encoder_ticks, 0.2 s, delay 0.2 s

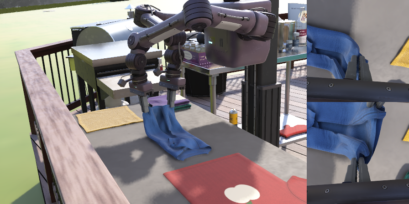R joints 101 8 -105 109 -75 -3 170, 387 25 908, 14 0 -99, 34 -94 4, 4. L joints 106 7 -120 79 -67 26 -6, 507 26 909, -10 0 -99, 21 -98 -2, 5. Torso joints 719. Base. Camera 988 1334 1375, -35 -89 -30, -92 39 -7
3192,2142,849,3286,1197,2017,3982,4,3253,2128,685,2943,1281,2346,1975,5,719,0,0,2048

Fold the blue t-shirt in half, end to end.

3192,2134,849,3280,1195,2019,3983,0,3254,2135,685,2949,1283,2344,1973,6,719,0,20,2048
